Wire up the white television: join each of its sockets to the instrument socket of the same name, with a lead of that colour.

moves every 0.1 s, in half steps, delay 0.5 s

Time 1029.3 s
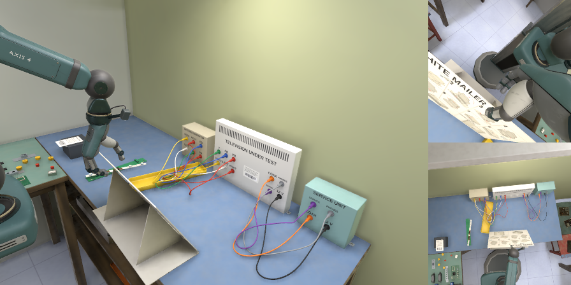C525 R431607426534587536435550442047t515516624i521578625m504578625e356514390

R511524509
R506514505
hold
hold
hold
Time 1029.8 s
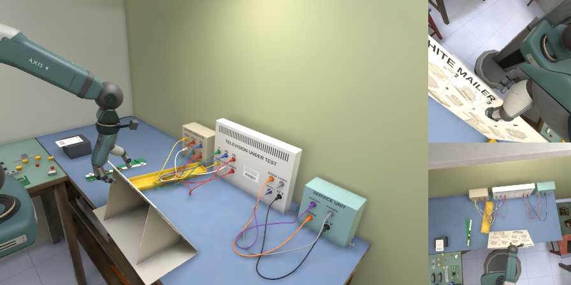C525 R435616430534587536435549442047t515516624i521578625m504578625e364514394

hold
Rt500505500i500495500m500495500
hold
Rt500505500i500495500m500495500
Rt500504500i500495500m500495500
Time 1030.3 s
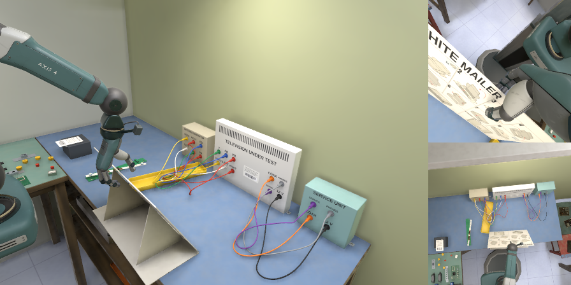C525 R436618431534587536435550442047t515516624i521578625m504578625e366514395

Rt500504500i500495500m500495500
Ri500495500m500495500
Rt500504500i500495500m500495500
Rt500504500i500495500m500495500
Rt500504500i500495500m500495500
Rt499504500i500495500m500495500
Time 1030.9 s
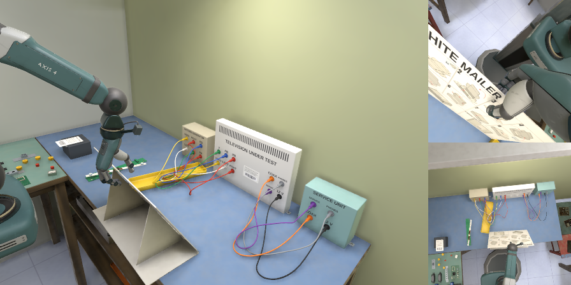C525 R436618431534587536435550442034t515522624i521571625m504571625e366514395

Rt499504500i500495500m500495500
Rt500504500i500495500m500495500
Rt500504500i500495500m500495500
Rt500505500i500495500m500495500
Rt500505500i500494500m500495500
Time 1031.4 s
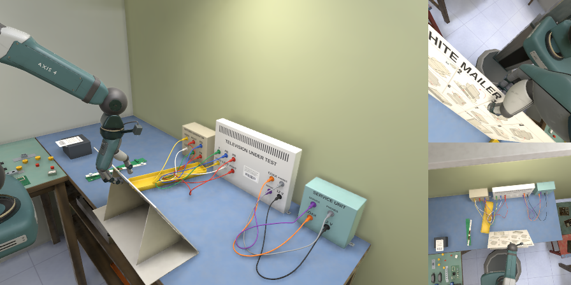C525 R436618431534587536435550442021t516527624i521563625m504563625e366514395

Rt500505500i500494500m500494500
Rt500505500
Rt500505500
Rt500505498i500494498m500497498
Rt501514494i499488495m500494496
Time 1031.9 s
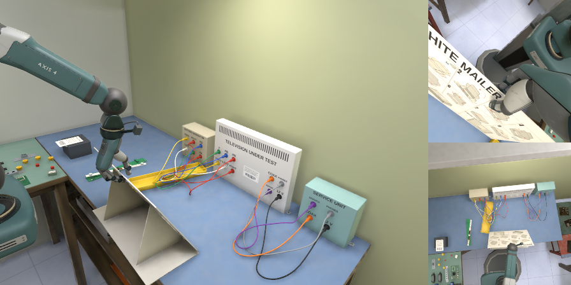C525 R436618431534587536435550442007t515534624i521556626m504556626e366514395

Rt503523490i498483492m500491495
Rt503525489i498483492
Rt503525489
Ri497483492
Rm502492495
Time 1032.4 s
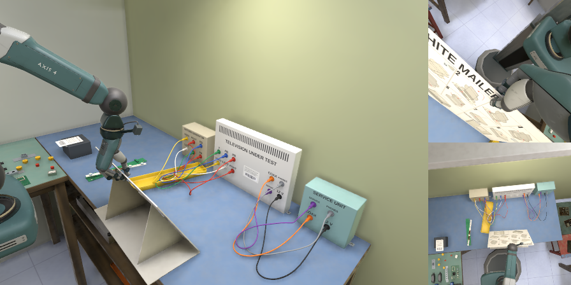C525 R436618431534587536435550442000t515537624i521551626m504551625e366514395

hold
hold
hold
R500498500
R506492505
R511486511
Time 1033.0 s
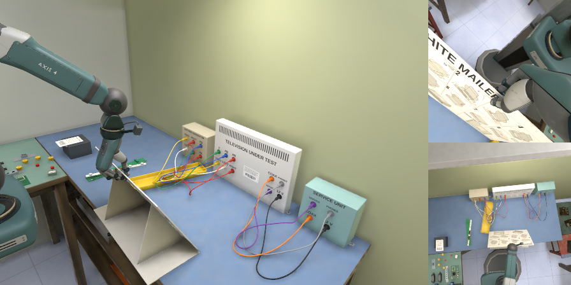C525 R436618431534587536435550442000t516538624i522550625m505551625e366514395

R518482516
R520480516500502500500
R522478515
R520478513
R517476508
R512472501
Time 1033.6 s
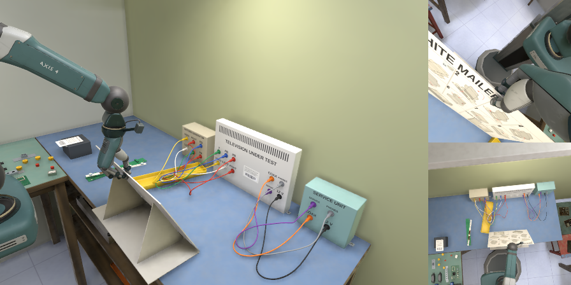C525 R438616432534587536435549442000t516538624i522550625m505551625e368514396

R507466498
R505466497
R504470495
R504476495
R502484497
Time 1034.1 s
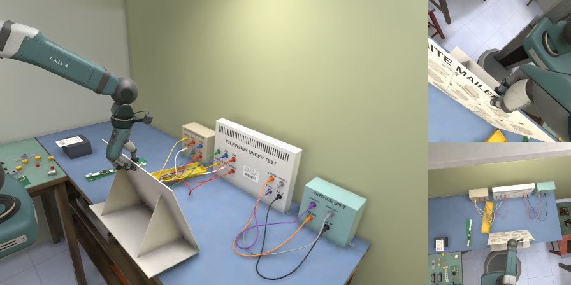C525 R443610436534587535435549442000t516538624i522550625m505551625e370515397

hold
hold
Rt503526489m500492497
R501498498501498498500
R510488497501496498500
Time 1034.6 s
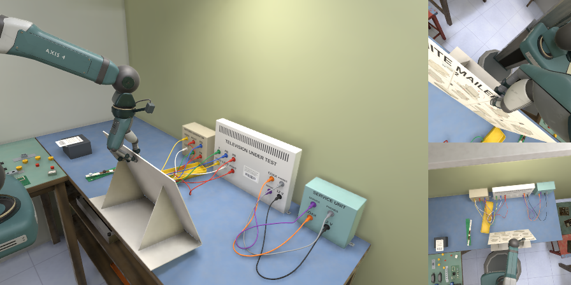C525 R444603435534587535435549443000t516538624i522550625m505551625e368514396

R519478495502494497500
R525472494504490495500
R528468494504486495500
R531464494505480494500
R533464493506474492500
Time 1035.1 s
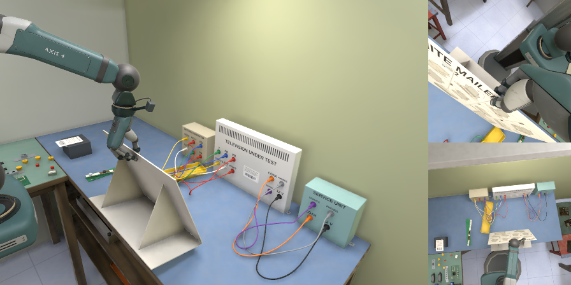C525 R445602435534587536435550442000t516538624i522550625m505551626e368514396

R533464493506470492500
R533464493505466494500
R529472495505464494500t504526488m499492495
R525480497504464495500
R518486499502464497500
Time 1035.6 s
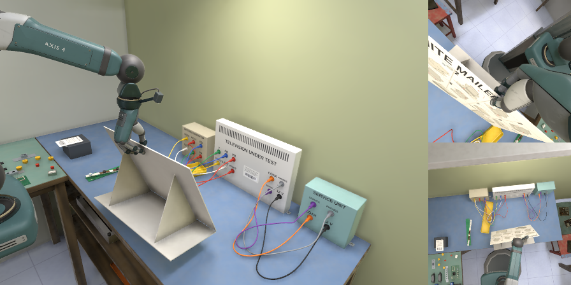C525 R452594433532584544446555436000t516538624i522550625m505551626e369514396

R514492501502462497500
R512494501502462497500
R510496500501464498500
R510496500501464498500
R507496501501464498500
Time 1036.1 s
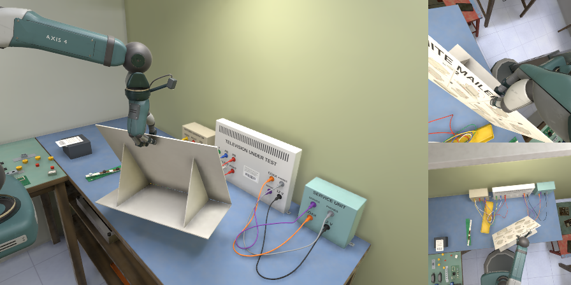C525 R460586433519581556472559424000t516538624i522550625m504551625e372515396

R504498501501462498500
R504500501501462498500
R504500501500464500500
R504498501500464500500
R504498501500462500500
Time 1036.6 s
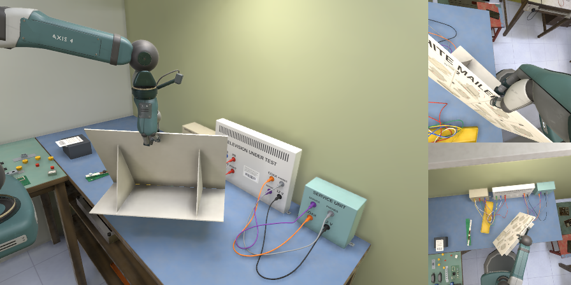C525 R462585433499580560501560420000t516538624i522550625m503551625e375515397

R503498500500462500500
R504498501500464500500
R503498502501464498500
R503500502500462500500
R503498502500462500500
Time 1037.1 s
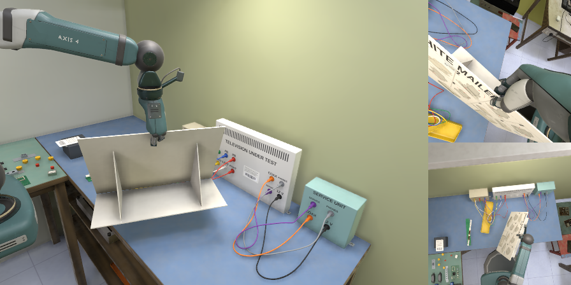C525 R463585433478580556529560425000t516538624i522550625m503550625e378516398

R503498502500464500500
R502498501500464500500
R503498502500462500500
R502500504500462500500
R502500504500464500500
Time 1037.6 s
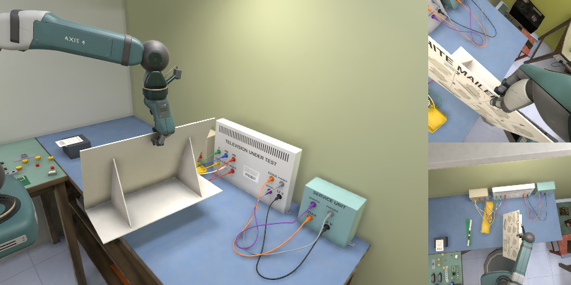C525 R463585433460580545553560440000t516538624i522550625m503551625e381517399

R502498504500464500500
R502498504502462501500i497482491m501493497
R502500504502462501500
R500500503500464500500
R500498503500464500500
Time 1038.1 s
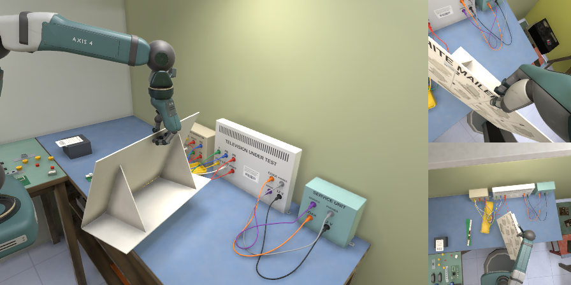C525 R463585434447580528571560463000t516538624i522550625m503551625e384518400

R500498503502464501500
R500498503502462501500
R499498504502462501500
R499498504500464500500
R499500504500464500500
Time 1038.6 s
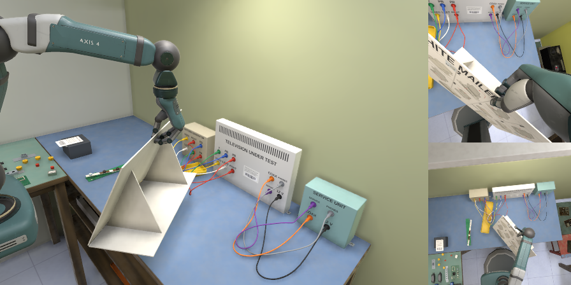C525 R463585434441580508579560490000t515538624i520550625m504550625e387519401

R499500504500462503500
R499498504500462503500
R499498504500464500500
R498498503500464500500t503527488i499483492
R496498502500462500500
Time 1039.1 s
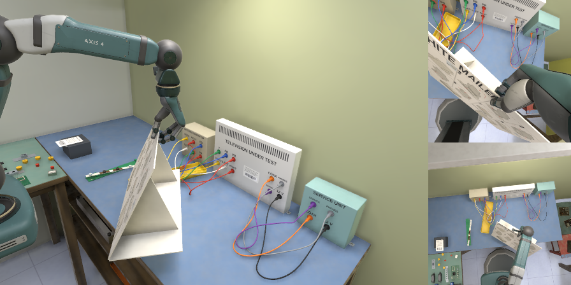C525 R463585434442580486578560518000t515538624i520550625m504550625e388519402

R498500503500462500500
R498500503499464502500
R498498503499464502500
R498498503500462500500
R498500503500462500500
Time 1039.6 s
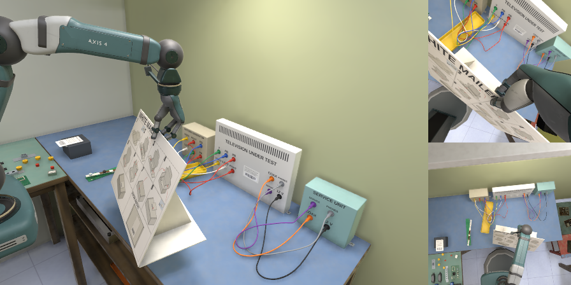C525 R463585434450580467566560544000t515538624i521550625m504550625e389520404

R496500502499464502500
R499500502499464502500
R500500503500464500500
R499502502500464500500
R500502500500462500500
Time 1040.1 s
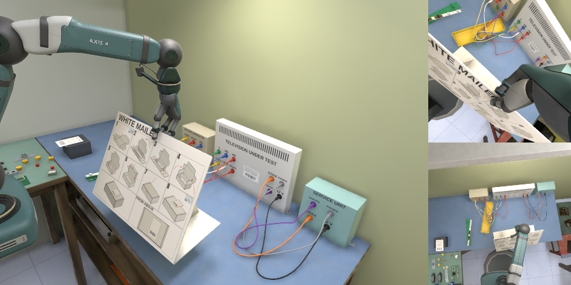C525 R463585435465580451547560565000t515538624i521550625m504551625e389520404

R502502501499462502500
R500502503499462502500
R500506503500464500500
R502508501500464500500
R503510500500462500500
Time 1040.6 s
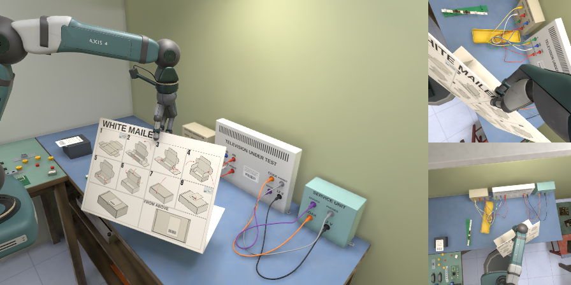C525 R463586435484580442521560577000t515538624i521550625m504551625e388520405

R504512501500462500500
R503514502500464500500
R503516502500464500500
R505520504500468500500
R505524507500472500500
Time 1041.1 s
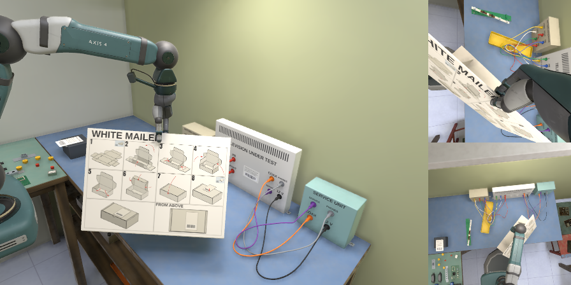C525 R465588435505580440493560579000t515538624i521550625m504551625e388520405

R507530508500478500500
R507528508500484500500
R503516505
R502504501500498500500
hold
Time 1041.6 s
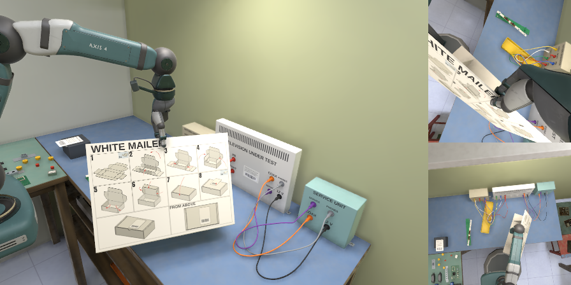C525 R467593436525580445467560573000t515538624i521550625m504551625e388520406

R498498499
R499500502
R503510505500498500500
R508522509500496500500
R512532514500496500500
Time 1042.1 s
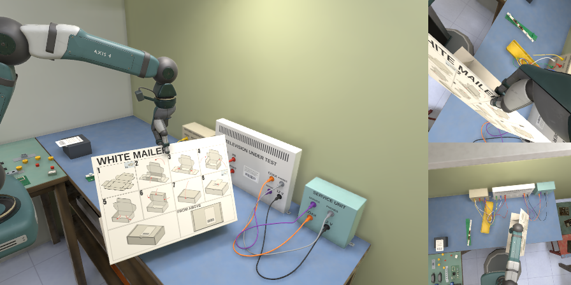C525 R468598437530580448460560569000t515538624i521550625m504551625e390521407

R512536517500496500500
R512534517500496500500
R516530518500496500500
R521522522500496500500
R527514527
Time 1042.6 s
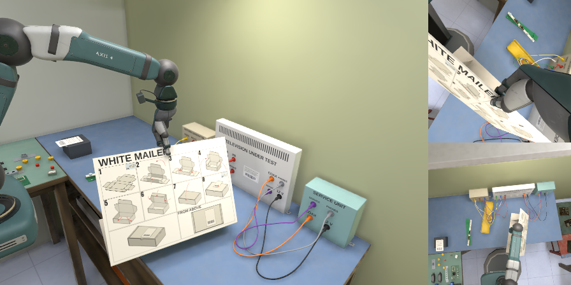C525 R469601439531580448458560568000t515538624i521550625m504551625e392522409

R530506529
R530504529
R532502528
R532502528
R532504528
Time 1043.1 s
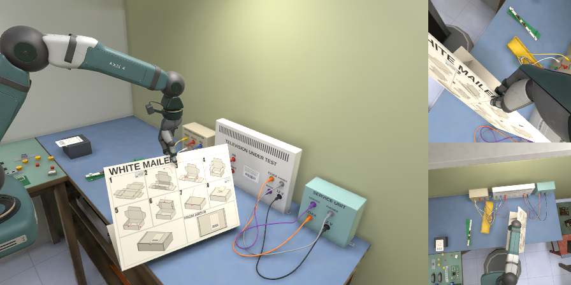C525 R474610444532580449456560567000t515538624i521550625m504551625e399526413

R532504528
R529504521501502498500
R526504515
R525502510500502500500
R524504509500504500500
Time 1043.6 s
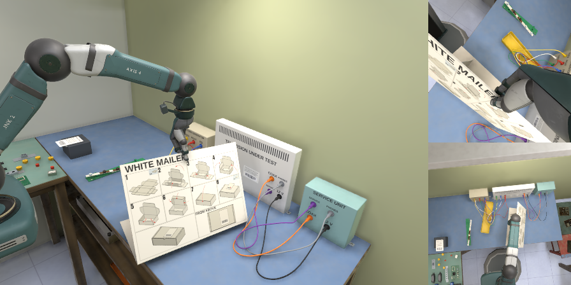C525 R483611452532580449456560567000t515538624i521550625m504551625e407533419

R522506507
R521506506500504500500
R516508502
R512514501
R504512501500502497500
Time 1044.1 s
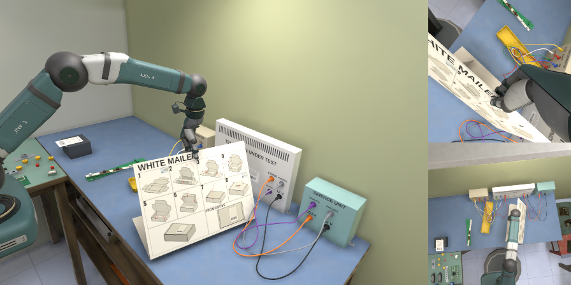C525 R491612457532580449457560567000t515538624i521550625m504551625e414541423

R499512504t502528487
R495510509
R493508512
R493506512
R494506511
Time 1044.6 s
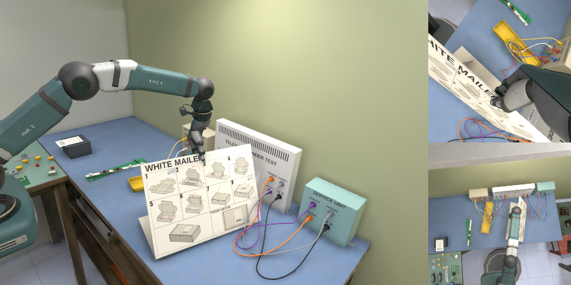C525 R495615458530580448459560569000t515538624i521550625m504551625e417545424

hold
hold
R500498500500500500500
hold
hold
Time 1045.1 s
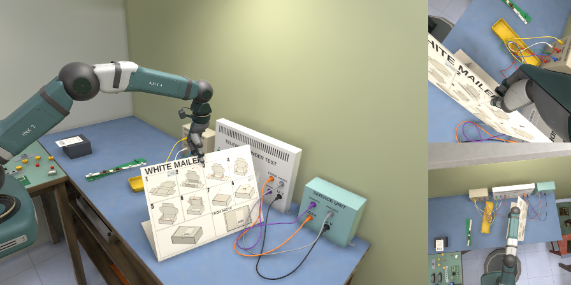C525 R494618460530580448460560569000t515538624i521550625m504551625e417545425

hold
R500500500t501514495i499491497m501497499
Rt500501500i500499500m500499500
Rt500498500i500502500m500502500
Rt500496500i500507501m499504500
Rt500491499i500513500m500516501
Rt500477499i501526498m500519500
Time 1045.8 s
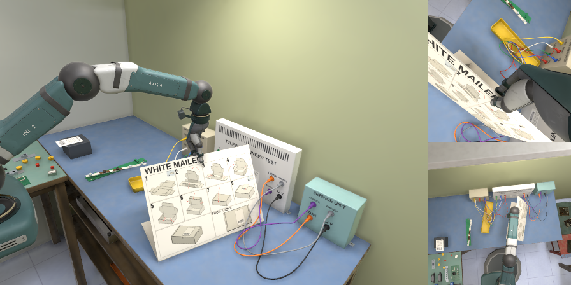C525 R494618461531580448460560569000t515538624i521551626m504551625e417545425

Rt500484500i500521498m501513499
Rt500492500m501511499
Ri500504500
hold
Ri500499500m500501500
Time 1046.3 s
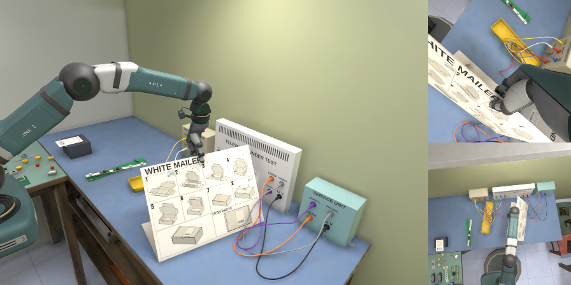C525 R494618461530580448460560569022t515526624i521562626m503565626e417545426

hold
hold
hold
hold
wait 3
R498492503
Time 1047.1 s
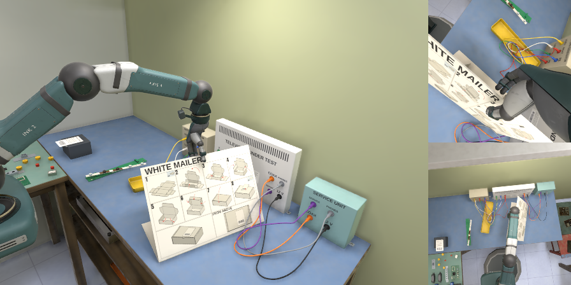C525 R494618461530580448460560569042t515518624i521575625m504575625e417545426

R495480509
R490468515
R488460519
R487456520
R488452519
R483448509500498500500
R478442495501498498500
R475440483502498497500
R475442477502496497500
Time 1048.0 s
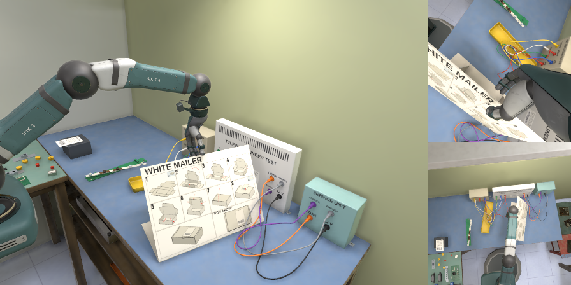C525 R492611465531580448460560569042t515518624i521575625m504575625e415544427

R481458482
R492480491
hold
hold
hold
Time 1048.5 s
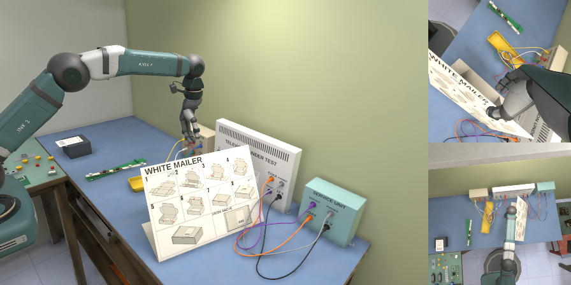C525 R486596464533580450460560569042t515518624i521575625m504575625e408536423

B499500503
B495500511
B490500524
R494498501501500498500 B485499536
B480499547
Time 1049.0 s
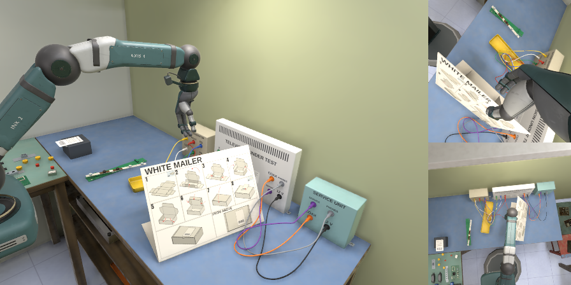C525 R484592463534580450459560569042t515518624i521575625m504575625e407535422

B476499556
R500500500 B473498564
B470498571
R497498500 B468498573
B467498575
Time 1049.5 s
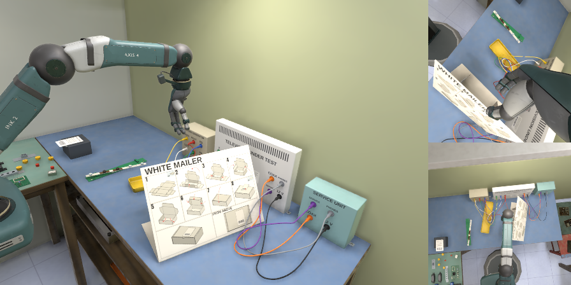C525 R473592470538580453454560565042t515518624i521575625m504575625e397534423

B467498576
B469498573
B471498569
B473498563
B476498555
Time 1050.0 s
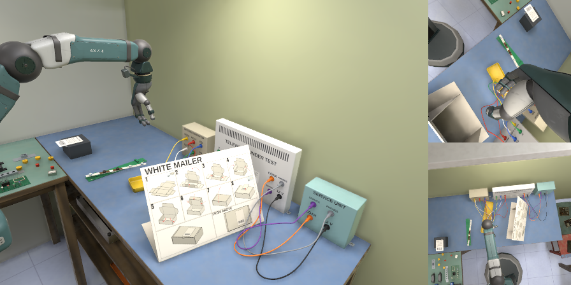C525 R436592487549580465439560552042t515518624i521575625m504575625e374534422

B480499545
B485499534
R504502501 B490499523
B495499511
R504502501 B499499501
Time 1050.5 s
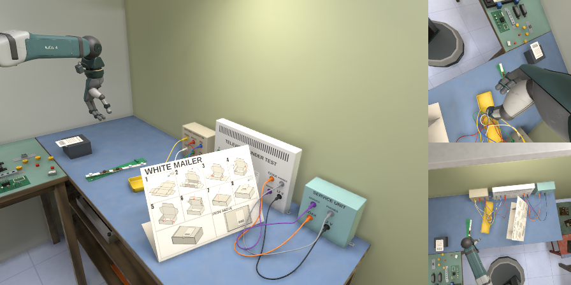C525 R395592494556580479428560534042t515518624i521575625m504575625e353534415

B501499494
B500499489
B500499483
R498498499 B500499478
R502500501 B500499472
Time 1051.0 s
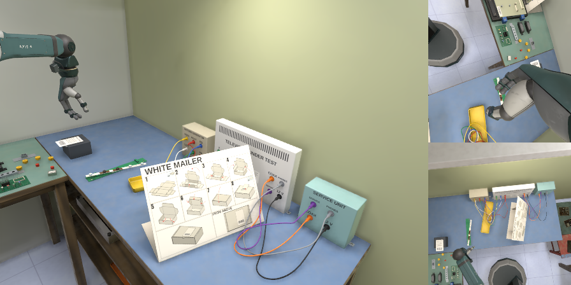C525 R380592493558580484425560527042t515518624i521575625m504575625e347534412

R503500500 B500499468
B500499463
B500499458
B500499453
B500499448
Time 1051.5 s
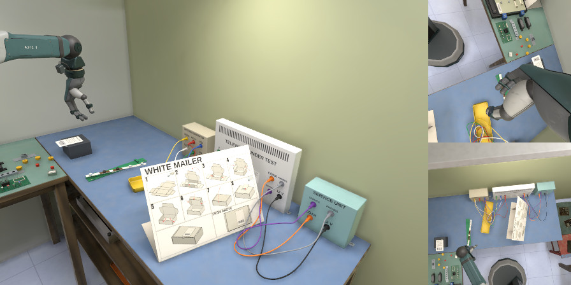C525 R389592490557580481426560531042t515518624i521575625m504575625e352534411

B499499444
R501500498 B499499441
B500499437
B500499433
B500499430
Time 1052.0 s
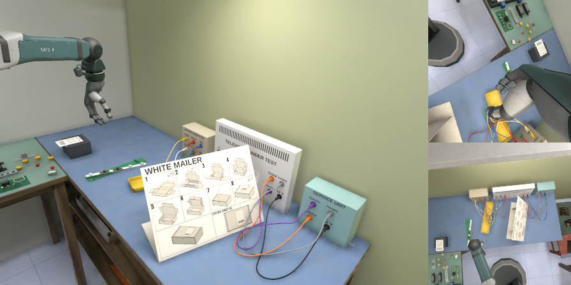C525 R412592479553580472432560542042t515518624i521575625m504575625e363534406

B499499428
B499499424
B499499422
R501500498 B499499420
B499499418
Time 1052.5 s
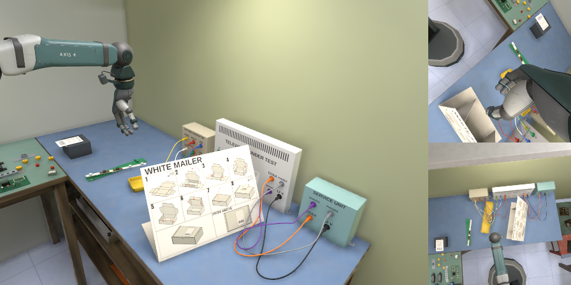C525 R442592455545580460444560557042t515518624i521575625m504575625e377534396

B499499416
B499499416
B499499415
B499499414
B499499414
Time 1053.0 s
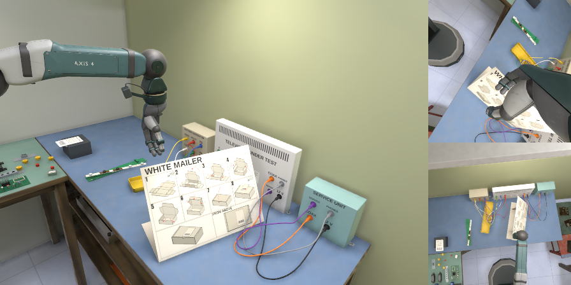C525 R469592418531580449463560571042t515518624i521575625m504575625e391534379

B499499415
B499499415
B499499416
B499499418
B499499420
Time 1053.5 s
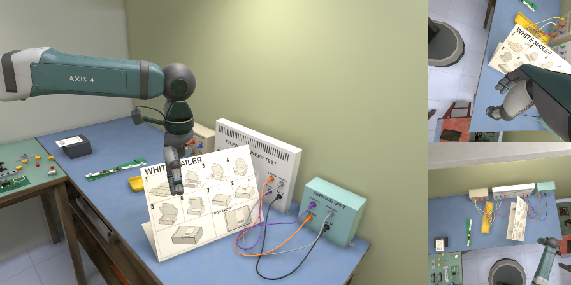C525 R486592369513580441488560579042t515518624i521575625m504575625e399534358

B499499422
B499499423
B499498426
B499498429
B498498433
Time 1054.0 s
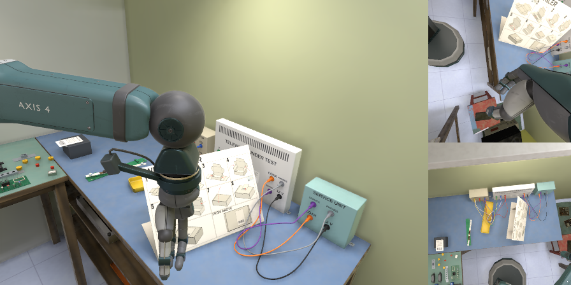C525 R486592318494580440514560579042t515518624i521575625m504575625e400534336

B498498436
B499498438
B499498443
R502500501 B499498449
B498498453
